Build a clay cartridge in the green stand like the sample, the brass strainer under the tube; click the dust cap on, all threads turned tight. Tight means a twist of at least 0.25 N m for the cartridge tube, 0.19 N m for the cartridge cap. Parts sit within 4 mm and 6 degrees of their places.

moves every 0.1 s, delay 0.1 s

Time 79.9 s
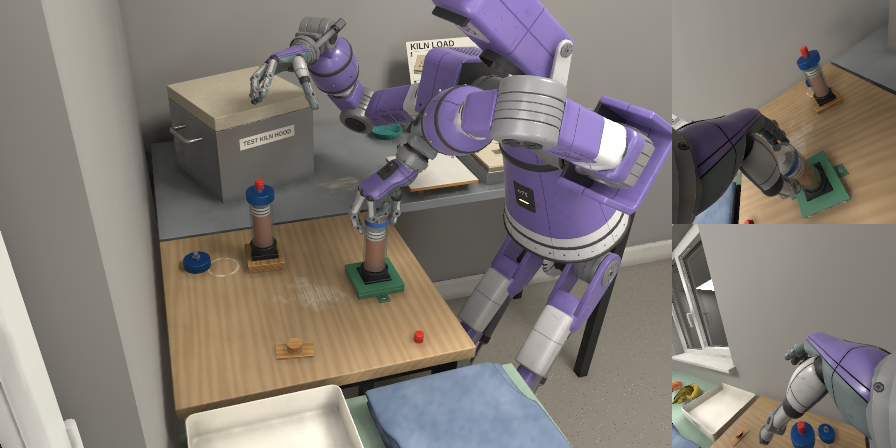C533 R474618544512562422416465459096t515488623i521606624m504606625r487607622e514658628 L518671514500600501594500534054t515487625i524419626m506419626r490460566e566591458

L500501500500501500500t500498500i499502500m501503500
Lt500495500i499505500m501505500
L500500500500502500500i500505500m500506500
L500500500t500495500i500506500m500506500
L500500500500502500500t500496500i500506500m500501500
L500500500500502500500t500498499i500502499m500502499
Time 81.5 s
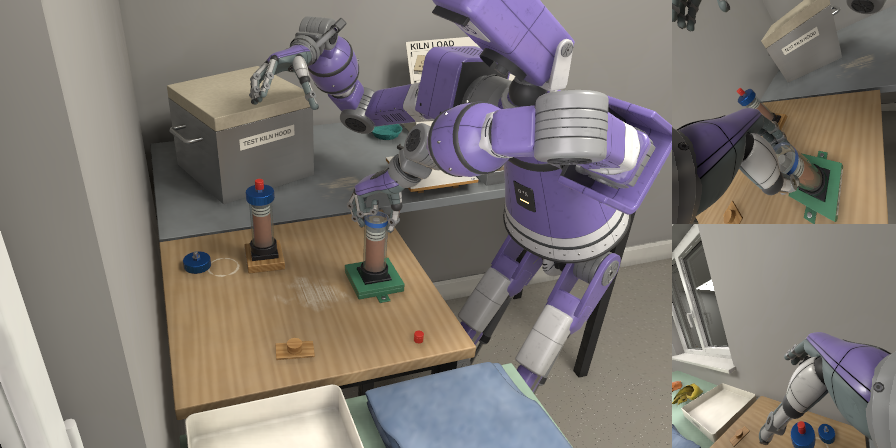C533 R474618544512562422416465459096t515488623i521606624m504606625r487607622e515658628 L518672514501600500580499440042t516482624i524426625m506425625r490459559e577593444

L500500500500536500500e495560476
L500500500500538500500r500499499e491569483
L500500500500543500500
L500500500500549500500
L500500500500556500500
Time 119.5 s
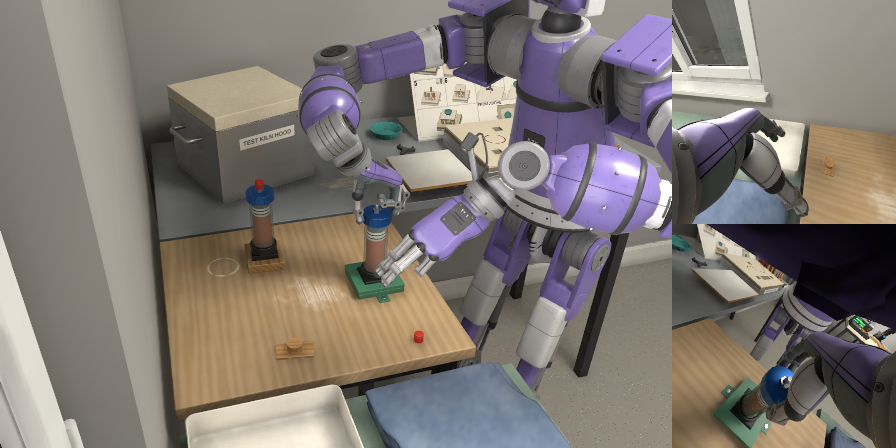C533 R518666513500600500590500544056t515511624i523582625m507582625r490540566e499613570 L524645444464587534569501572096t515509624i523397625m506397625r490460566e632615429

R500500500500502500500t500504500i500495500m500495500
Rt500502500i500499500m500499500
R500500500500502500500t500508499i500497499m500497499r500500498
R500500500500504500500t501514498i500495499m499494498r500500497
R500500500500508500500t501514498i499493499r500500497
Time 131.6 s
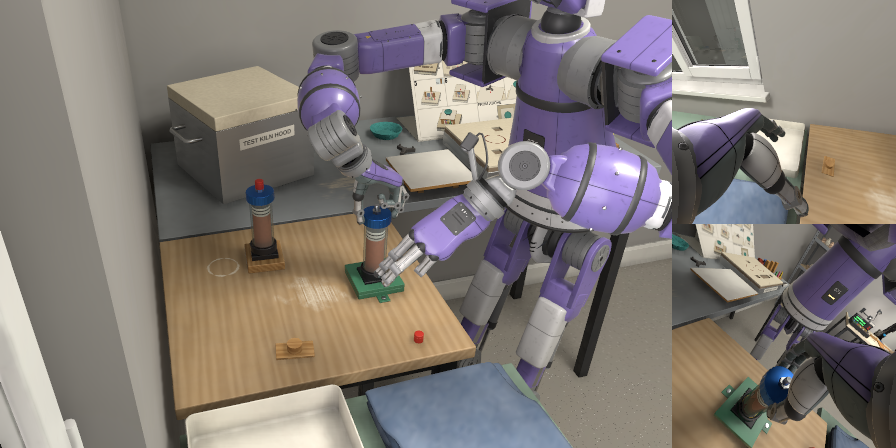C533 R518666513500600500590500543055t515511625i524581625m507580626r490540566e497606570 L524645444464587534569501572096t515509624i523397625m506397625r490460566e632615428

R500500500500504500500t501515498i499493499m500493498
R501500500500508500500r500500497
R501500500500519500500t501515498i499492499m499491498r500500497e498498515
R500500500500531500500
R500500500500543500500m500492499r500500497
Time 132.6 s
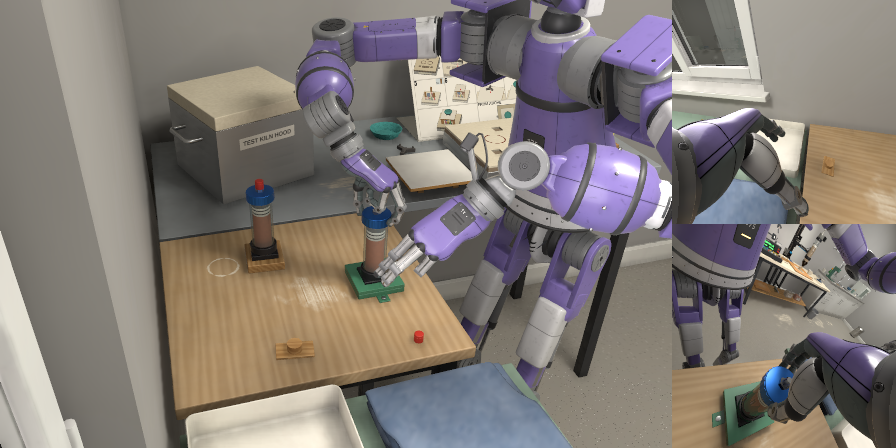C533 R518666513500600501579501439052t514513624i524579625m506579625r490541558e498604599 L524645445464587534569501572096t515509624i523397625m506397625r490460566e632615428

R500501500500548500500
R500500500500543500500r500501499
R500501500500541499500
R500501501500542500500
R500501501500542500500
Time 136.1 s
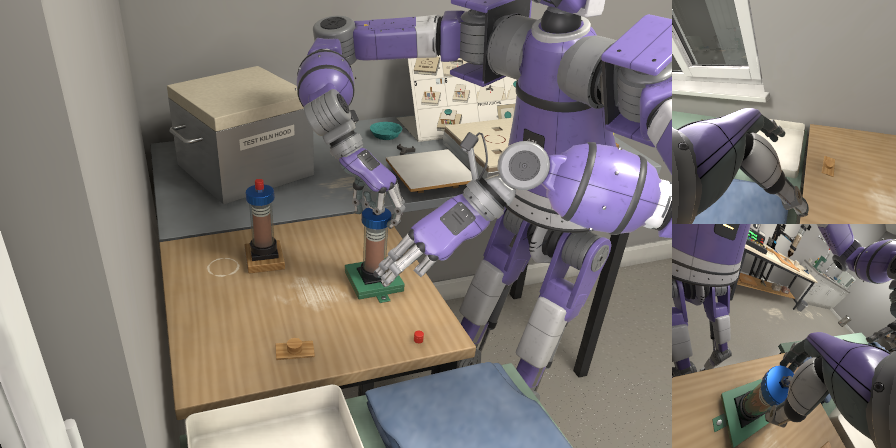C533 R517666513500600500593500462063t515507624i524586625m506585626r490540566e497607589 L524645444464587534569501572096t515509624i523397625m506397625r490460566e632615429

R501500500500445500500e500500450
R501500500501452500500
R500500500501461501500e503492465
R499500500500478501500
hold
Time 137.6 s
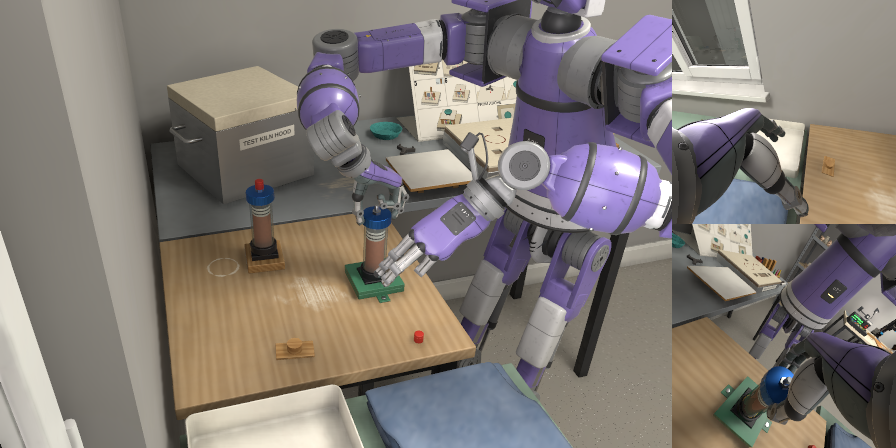C533 R518666513500600500591500542054t515512625i524581625m507580626r490540565e497606571 L524645444464587534569501572096t515509624i523397625m506397625r490460566e632615429

R501500500500519500500r500500497
R500500500500531500500t502515498i499492499m499491498r500500497e497499524
R500500500500543500500t502516498
R500500500500550500500m500492499r500500497
R500500500500554500500r500501497e502497549
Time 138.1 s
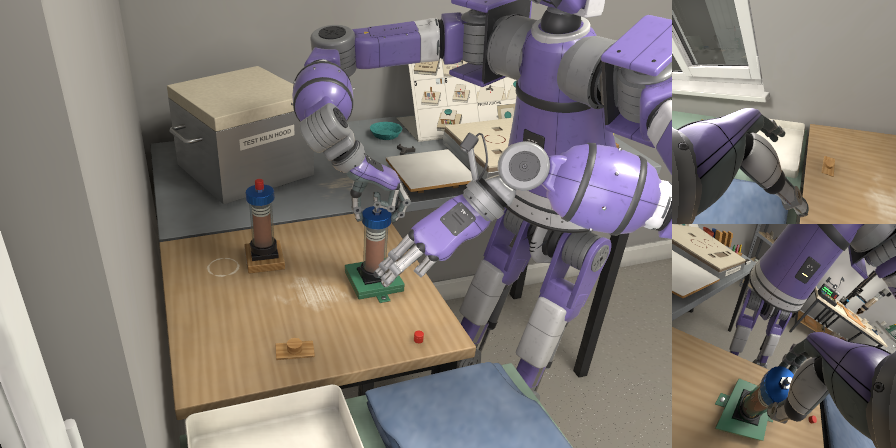C533 R518667513500600500600500492052t515513624i523579625m506579625r490541560e496606585 L524645444464587534569501572096t515509624i523397625m506397625r490460566e632615428

R500500500500555500500
R500500500499554500500
R499501500499551500500r500501498e507490537
R499501500500547500500
R500500500500544499500
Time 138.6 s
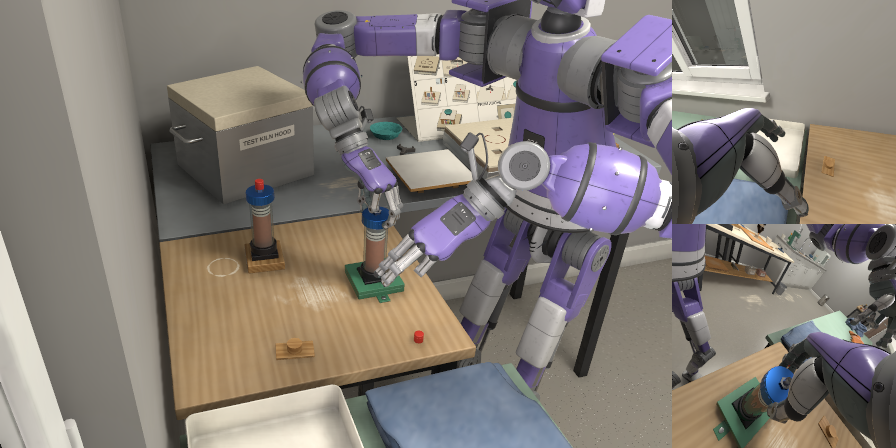C533 R517667513499600500553501415052t515513624i524580625m507579626r490542557e499602605 L524645445464587534569501572096t515509624i523397625m506397625r490460566e632615428

R500500500500542499500
R500501500500541500500
R500501500500541500500
R500501500500545500500
R500501500500549500500
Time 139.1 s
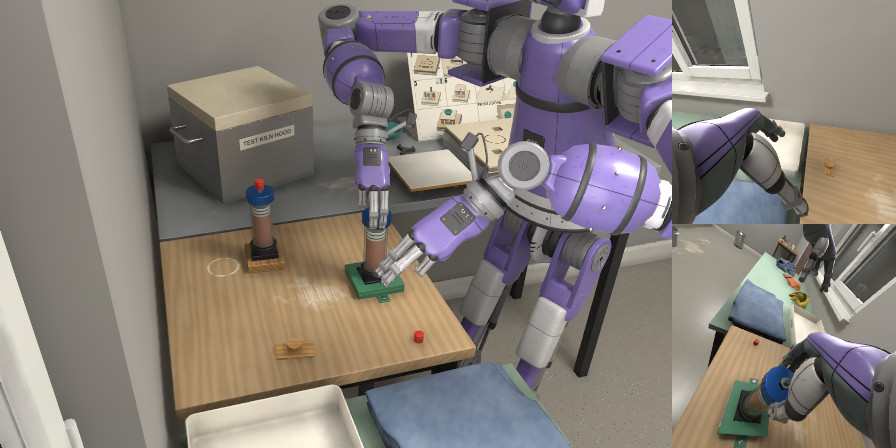C533 R517667514500600500482500402052t514513624i524580625m507580626r490542556e500605608 L524645444464587534569501572096t515509624i523397625m506397625r490460566e632615428

R499501500500554501500
R499501500500556501500
R500500500500553501500e495519446
R500500500501546501500
R500500500501533501500
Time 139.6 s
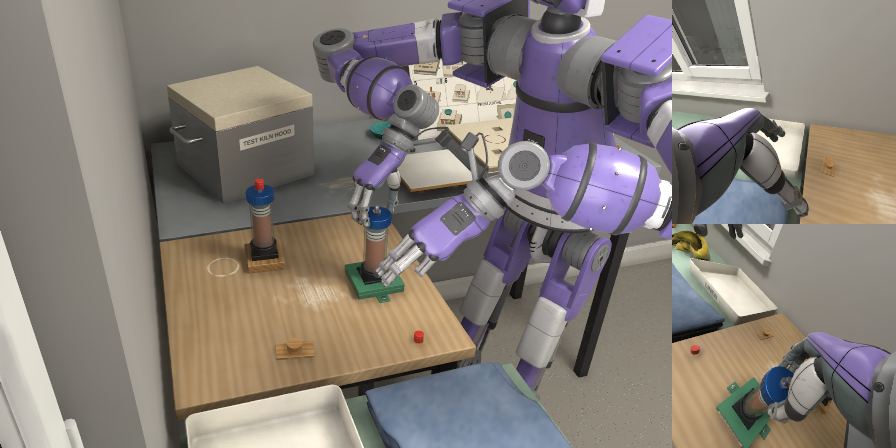C533 R517667514500600499411499455052t515513624i524579625m507580626r490542556e498614586 L524645444464587534569501572096t515509624i523397625m506397625r490460566e632615429

R500500500501518500500
hold
hold
hold
R500500500501499500500t502509500i500496500m500495499
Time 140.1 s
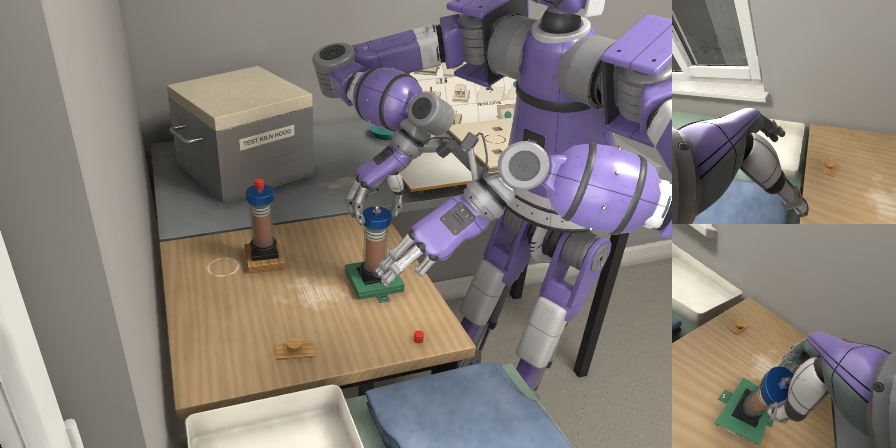C533 R517667514500600499403500476052t515513624i524579625m507580626r490542556e498617582 L524645445464587534569501572096t515509624i523397625m506397625r490460566e632615429

R500500500501496500500t500501500i500499500m500499500
R500500500500487500500t500499500i500501500m500501500
R500500500500475500500t499499500i500502500m500502500e498488526
R500501500500461500500t500498500i500502500m500502500
R500500500500450500500t500498500i500502500m500503500
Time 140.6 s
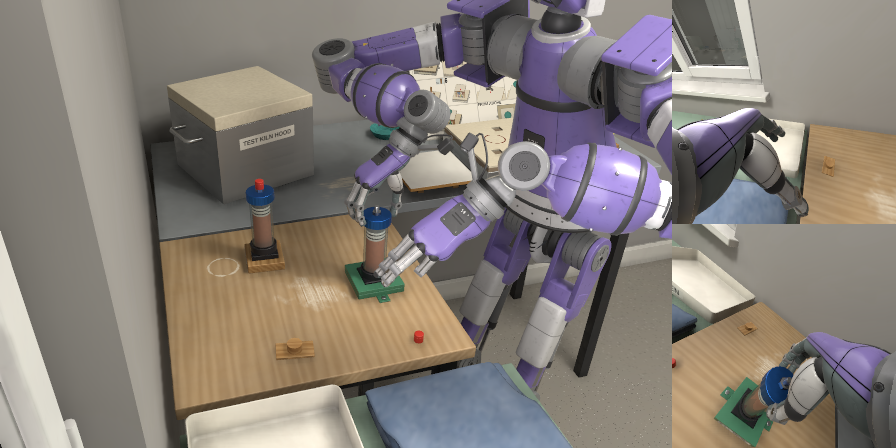C533 R517667513500600500412500452056t515511624i524582625m507582626r490542556e498613591 L524645444464587534569501572096t515509624i523397625m506397625r490460566e632615429

R500500501500444499500t500497500i500504500m500504500r500499503e507480553
R500500502500444499500r500499505
R500499500499449499500t500499500r500499505e506478527
R500499500499456499500r500499506
R499499499499458499500r500499505
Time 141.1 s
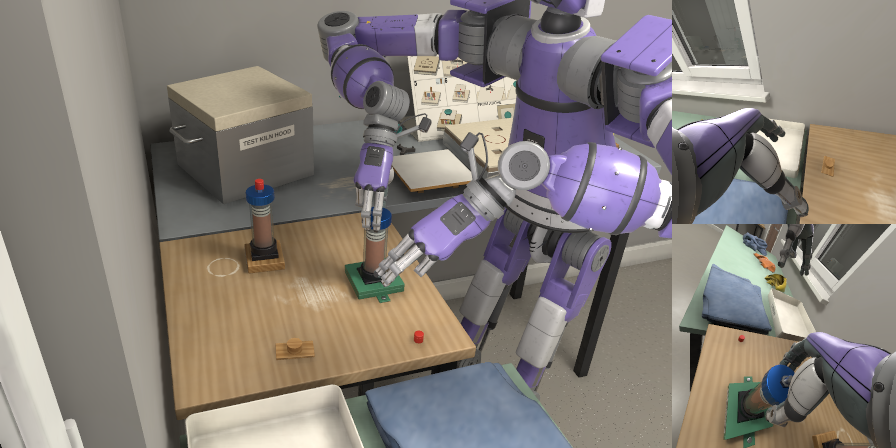C533 R518667514500600501486501401063t515508624i524586625m507586626r490541561e501602609 L524645445464587534569501572096t515509624i523397625m506397625r490460566e632615429

R498501500499460499500
R498499499499461500500
R499499499500458500500e495508483
R500500499500452500500
R501500500500447499500
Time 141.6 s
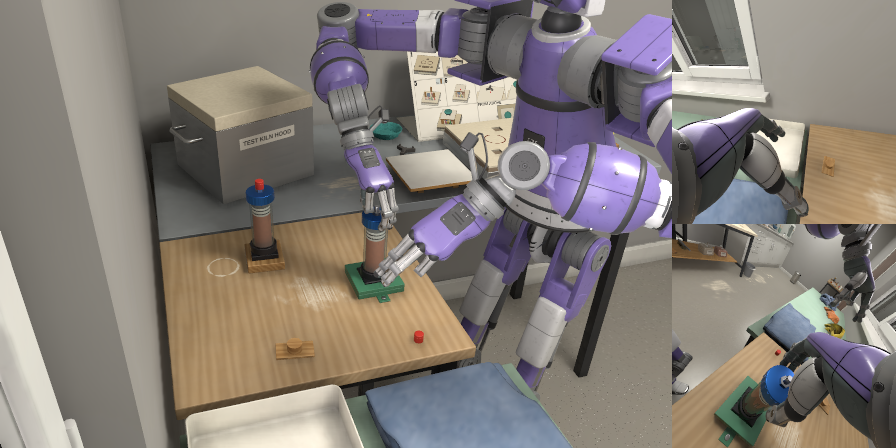C533 R517667514500600501556501417063t515508624i524586625m507586626r490540566e499603602 L524645445464587534569501572096t515509624i523397625m506397625r490460566e632615429

R501499499500444499500
R501500499500443500500
R501500499500442500500
R501500500500444500500e500500449
R501500500500451500500
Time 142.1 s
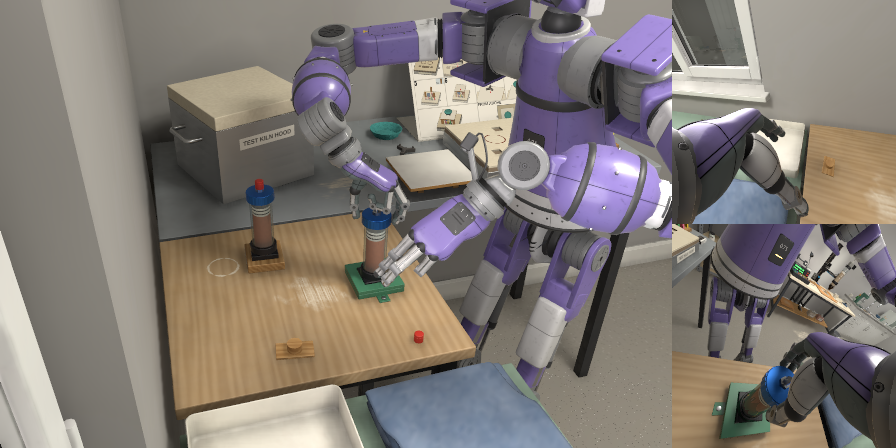C533 R517667513501600500600499501063t515508624i524586625m507586626r490540566e497607578 L524645444464587534569501572096t515509624i523397625m506397625r490460566e632615429

R500500500501461501500e503492466
R499500500501478501500
hold
hold
hold
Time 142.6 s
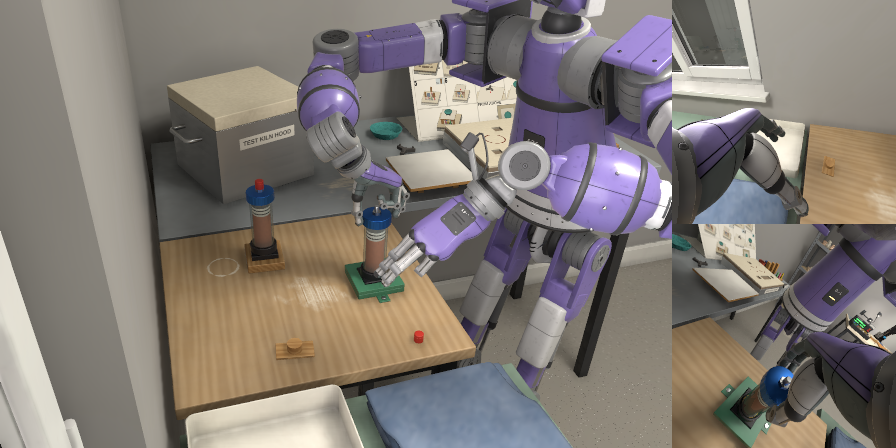C533 R517667513501600500589499545063t515508624i524586625m507586626r490540566e498605569 L524645444464587534569501572096t515509624i523397625m506397625r490460566e632615428

R500500500500501501500t500504500i500496500m500496499
Rt500505500i500495500m500495499
R500500500500502500500t500505500i500495500m500495500
Rt500504500i500495500m500495500
R500501501500502500500t500499500i500499500m500499500
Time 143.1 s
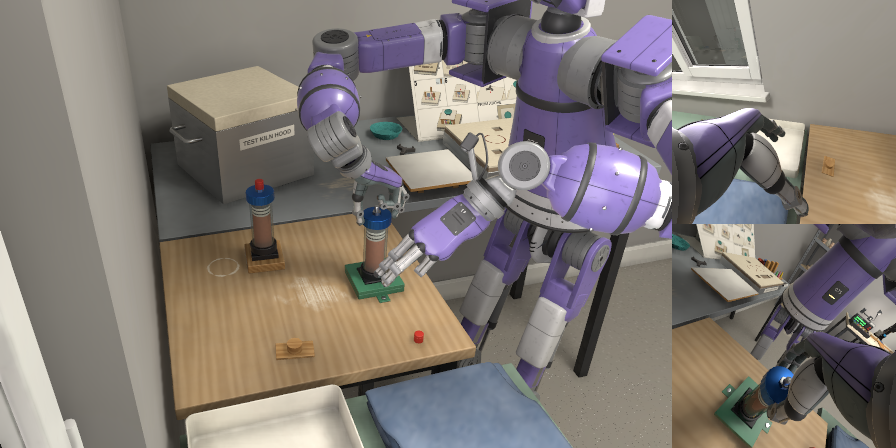C533 R517667513500600500590500543054t515512624i524581625m507581625r490540566e497605570 L524645444464587534569501572096t515509624i523397625m506397625r490460566e632615428

R501501501500502500500t501510499i499496500m500496499r500500499
R501500500500504500500t502522497i499491499m500491498r500500497
R501500500500508500500t503530494i499486498m499487497
R501500500500519500500r500500497
R501500500500530500500t503530494i498484498m499485497r500500497e497499525
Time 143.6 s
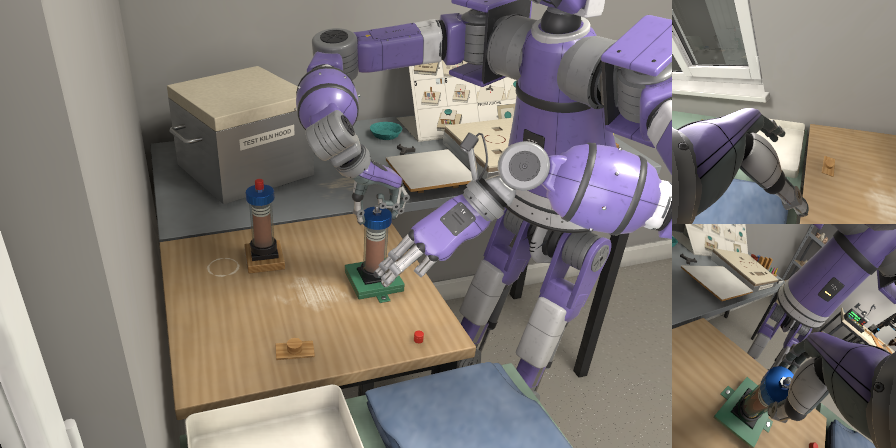C533 R518667513500600500594500534051t515514624i524579625m506579625r490540563e497606573 L524645444464587534569501572096t515509624i523397625m506397625r490460566e632615428

R500501500500541500500
R500501500499549500500r500500497
R500501499499551500500t502531493e502497547
R500501499500552500500r500501497
R499501499500553500500
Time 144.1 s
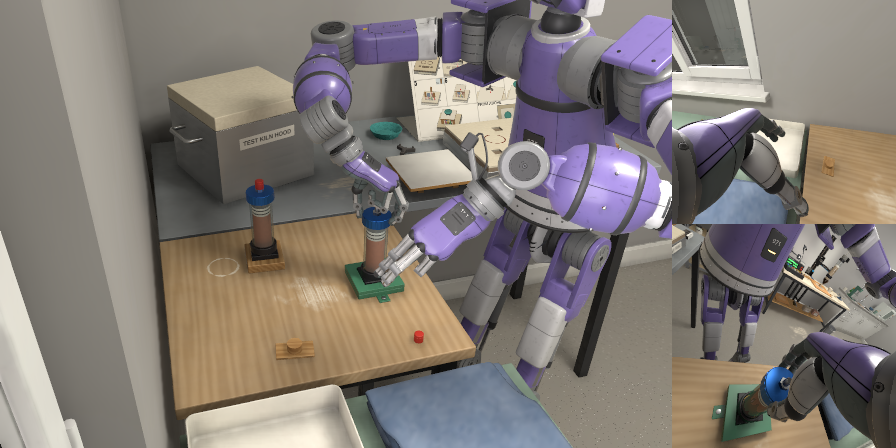C533 R518667513500600500590500457050t515513624i524579626m506578625r490540559e497604594 L524645445464587534569501572096t515509624i523397625m506397625r490460566e632615429

R499501500499552500500e507491537
R499501500499549500500r500501499
R499501500500543500500
R500501500500539500500e505503514
R500501500500538500500r500501499
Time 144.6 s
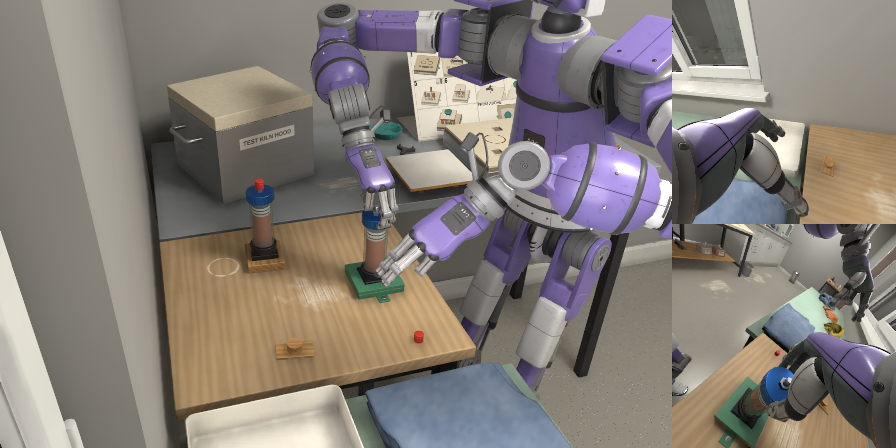C533 R518667513500600500527500404050t515513624i524579626m506578625r490542556e500601608 L524645445464587534569501572096t515509624i523397625m506397625r490460566e632615429

R499501499500531500500
R499501499500518500500
hold
R499501500500501500500
hold
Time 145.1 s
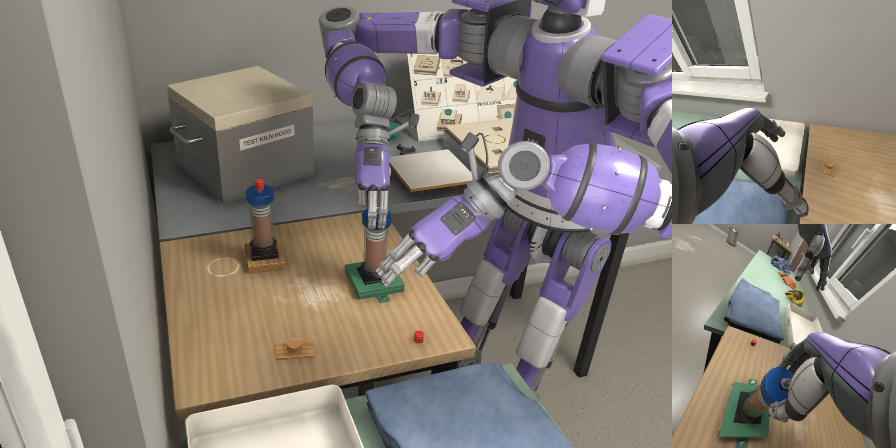C533 R518667513500600500492500400050t514513624i524579626m505579625r490543555e501604609 L524645444464587534569501572096t515509624i523397625m506397625r490460566e632615429

hold
hold
R499501499500506500500t503536491i499483497m501484496
R499501499500512500500t503537490i498482496m501483495
R500501499500515500500m500483495
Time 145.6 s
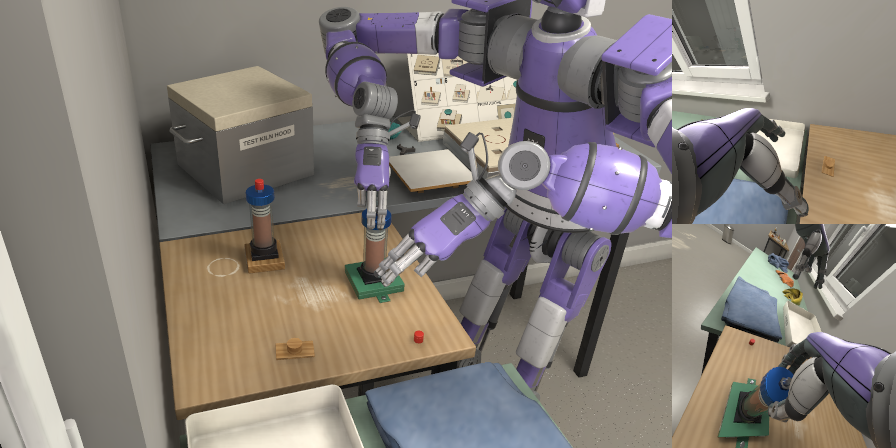C533 R517667513500600500484500401050t514514624i524578625m507578625r490543555e501605609 L524645445464587534569501572096t515509624i523397625m506397625r490460566e632615429

R499501499500515500500
R499501500500515500500t505537490
R499501500500515500500
R500501500500515500500
R500501500500515500500
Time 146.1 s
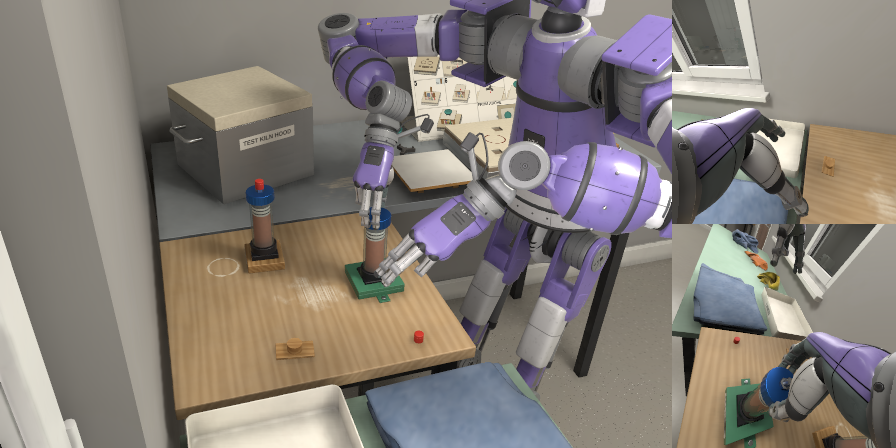C533 R517667513500600500460500409050t513514624i524578625m506579625r490543555e500608606 L524645444464587534569501572096t515509624i523397625m506397625r490460566e632615429

R499501499500511500500
R499501499500508500500
R499501500500506500500t508537490
R499501500500506501500
R499501500500506500500
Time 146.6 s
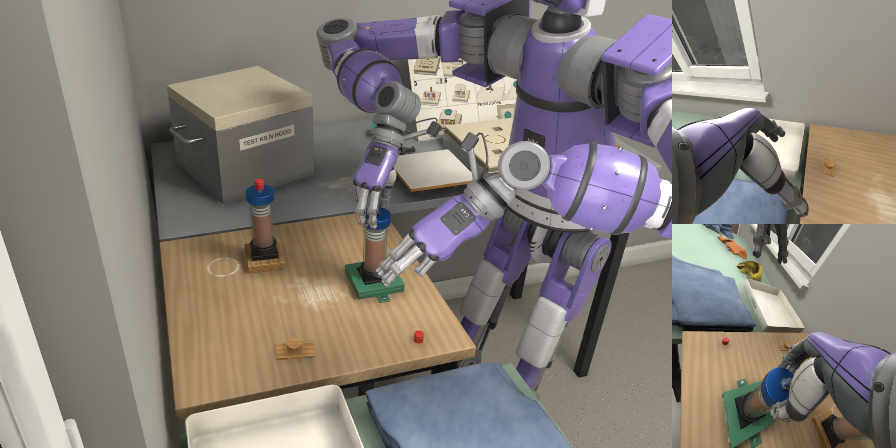C533 R517667513500600499447500415050t511513624i524578625m507579625r490543555e500609604 L524645444464587534569501572096t515509624i523397625m506397625r490460566e632615429

R500500500500498500500t510538490
hold
hold
hold
hold
R500500499500505500500
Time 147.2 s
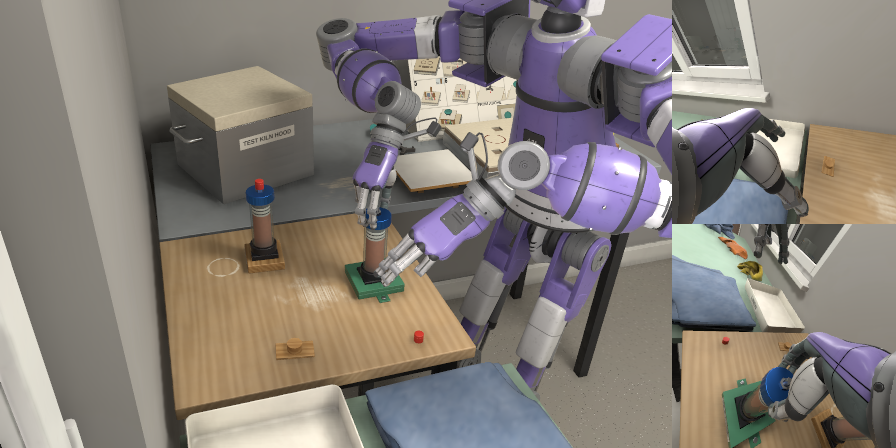C533 R517667513500600500449500414050t514513625i524578625m506578625r490543555e500609604 L524645444464587534569501572096t515509624i523397625m506397625r490460566e632615429

R500500499500509500500
R500500500500511500500
R500500500500510500500
R499500500500507500500t510538489
hold
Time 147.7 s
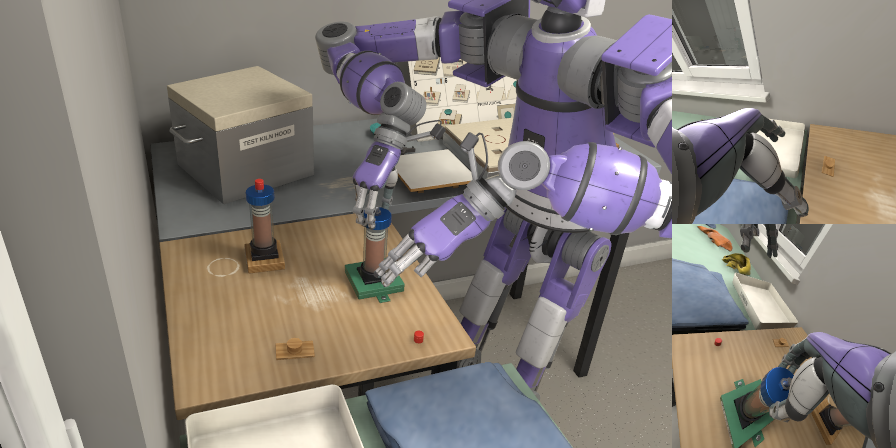C533 R518667513500600500438500421050t512514624i524578625m507579625r490543555e499611601 L524645444464587534569501572096t515509624i523397625m506397625r490460566e632615429

hold
hold
Li499500500m500507500
Lt500501500i497499500m499529494
Rt511538490 Lt500502499i494498499m499551473
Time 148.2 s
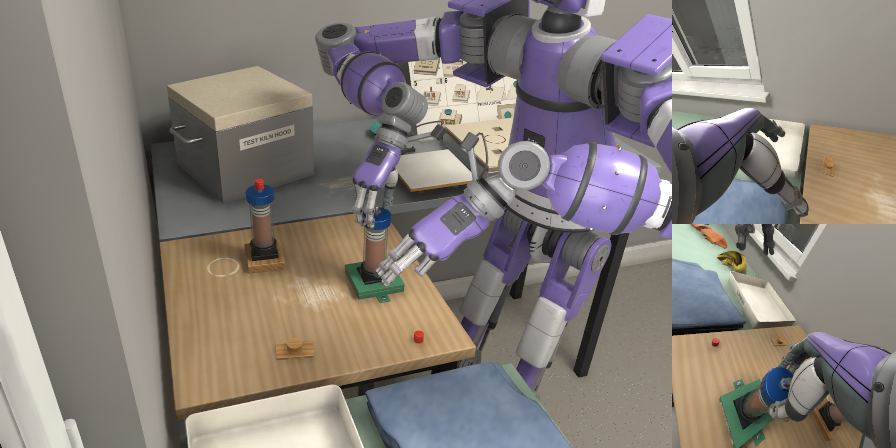C533 R517667513500600500438500422050t513514624i524578625m507579625r490543555e499611601 L524645444464587534569501572094t515509624i523397625m506403625r490460566e632615429

Lt500503499i494498498m500546456
Lm501525462
Li498498499
Lm501502493
Lm500501495
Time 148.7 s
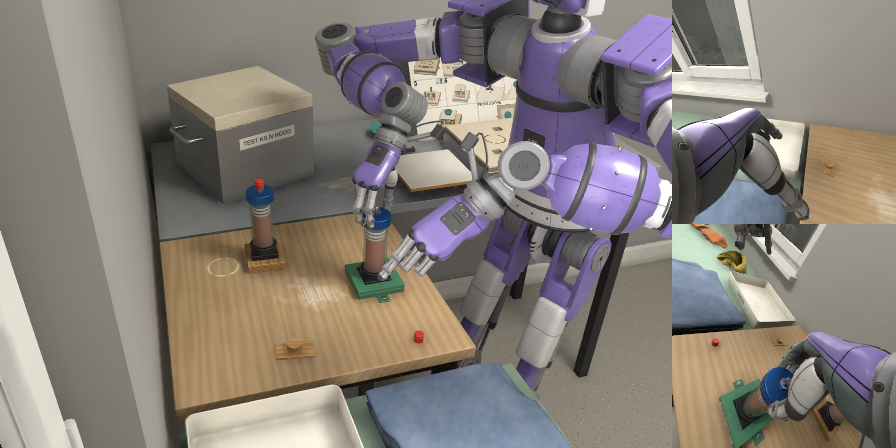C533 R517667513500600500438500422050t514513625i524578625m507578625r490543555e499611601 L524645444464587534569501572071t515512623i516398625m506456579r490460566e632615429

hold
hold
hold
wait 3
Rt509535491i497484497m499485496 L502509504500497500500t500495501i500501500
R500499499t504516498i499493499m499493498 L505519510500494500500t500489502i500507501
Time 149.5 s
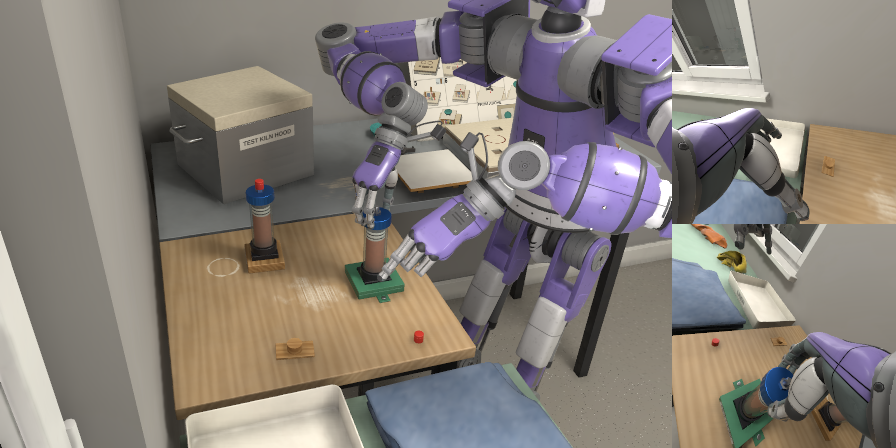C533 R517667513500600500438500422050t514513625i524578625m507578625r490543555e499611601 L524645444464587534569501572070t515512623i516397625m506457575r490460566e632616429

Rt500499500i500501500m501500500 L509531516500490499500t499484501i499511500
R500496500m500501500 L510538519500488499500t499487500i499507499
R497488501499502500500t501499500i500502500m500502500 L512544522500486499500t500490499i500505498
R492480503498504499500t501499500i500502500m500502500 L512544522499486499500t500490500i500507499
R482478507496509498500t500497500i500504500m500504500 L511544522499486499500t500487500i500512500e492529512
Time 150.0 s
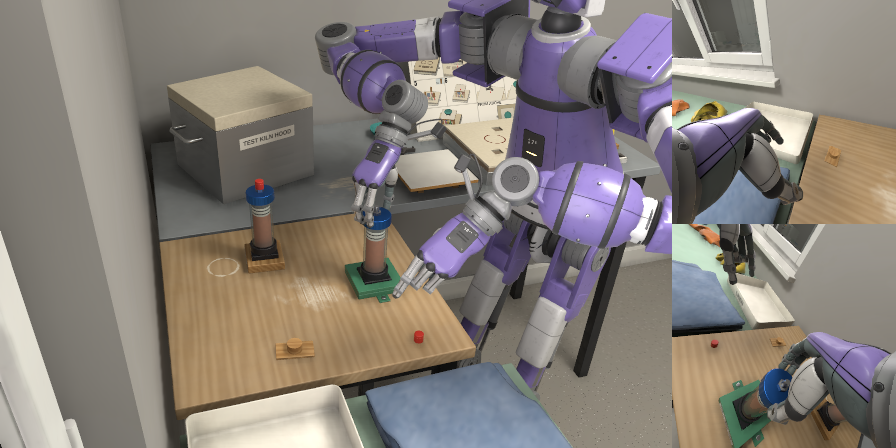C533 R516663513500600499436499423055t514511625i524580625m506580625r490543555e499609602 L529663453459587526553500585044t515493624i515411625m506457575r490460566e632627432

R472480511494514498500t500492499i500509500m500509500r500498505 L511544521499486499500t500488500i500513500e491529514
R466484513493516498500t500489499i500513500m500513500r500499505 L511545522500486499500t500490500i500512500e491531516
R465488513493516498500t501487500i500515500m500516500r500499505 L511545521500487500500t500499500i500504500m500500499e491532519
R466492513493516497500t501488500i499512500m500514500r500499506 L510543519499488499500t501488498i501514498m500500497r500499498e492531520
R468493515492516497500i499506500m500508500 L509538516499489499500t500499500i500503500m500499500r500500501e493527519
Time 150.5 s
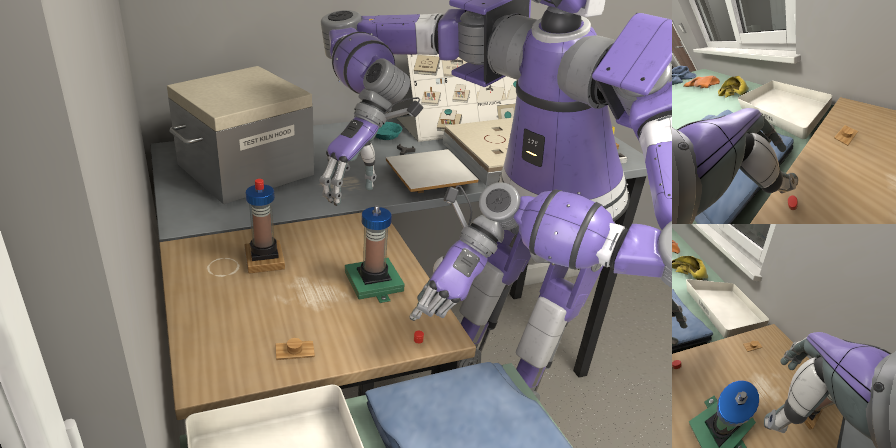C533 R501655519502599487419495442086t515496624i524597625m507598626r490541561e503605615 L535686464455588515531500595023t515479624i515427625m506457574r490460566e628643441

R471495518492516498500i500503500m500502500 L506529512500492500500t501495499i501506499m500500501r500500501e495519515
R473496521493517498500r500500502 L504522508500495500500t500503501i500497501
R477496522493516498500r500500501 L501511503i499498501
R479497524493516498500
R481498527492517498500
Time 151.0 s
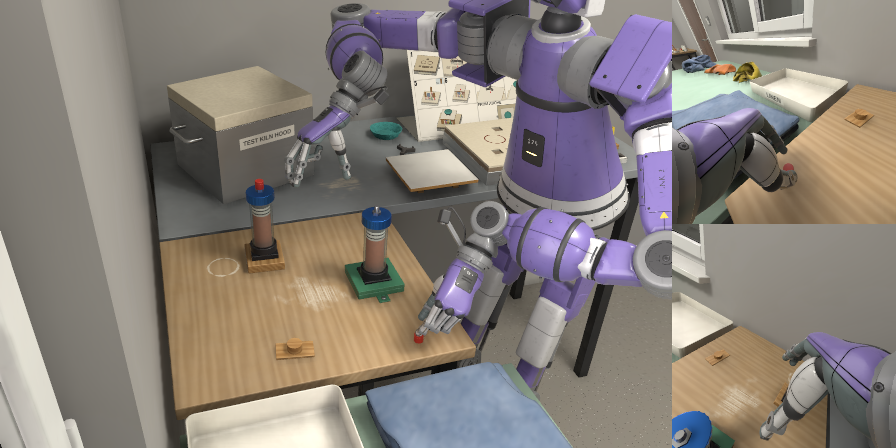C533 R488652528501596474406492468096t515491624i524603625m507602625r490540566e509604626 L537698468454588510522500598018t515476624i515430626m506457574r490460566e626649446

R483499529492517498500
R485499530493516497500
R486499531493516497500
R487499531493516498500
R488499533493516498500
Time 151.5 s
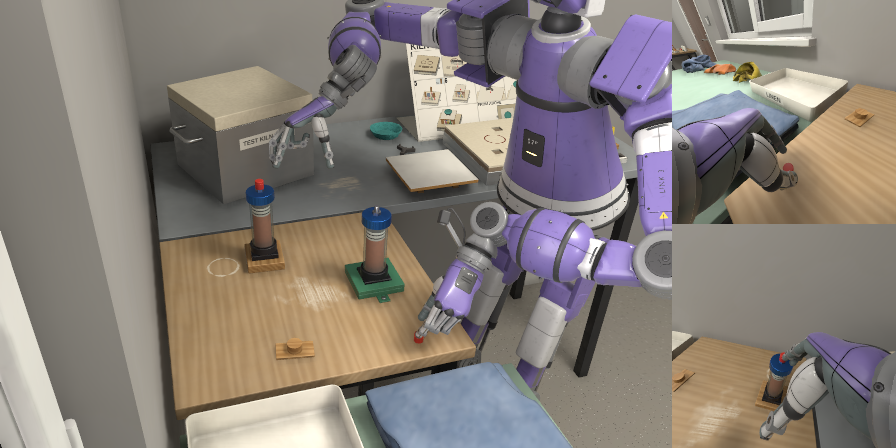C533 R479651543496592461400495498096t515491624i524603625m507602625r490540566e519601638 L537698468454588510522500598019t515477625i515429626m506457574r490460566e626649446

R490499533493516498500
R491500534493516498500
R493501528494513498500
R494501522496510498500
R497500512498505499500
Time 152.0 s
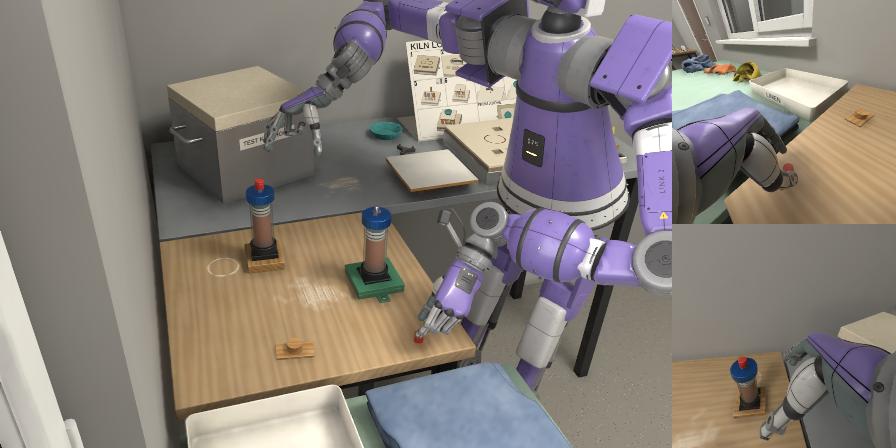C533 R474651559488587452403500524096t515491624i524603625m507602625r490540566e529597647 L537698468454588510522500598019t515477625i515429626m506457574r490460566e626649446

R499500504
hold
R500501499500500500500
R500500500
L500501500
L500507500
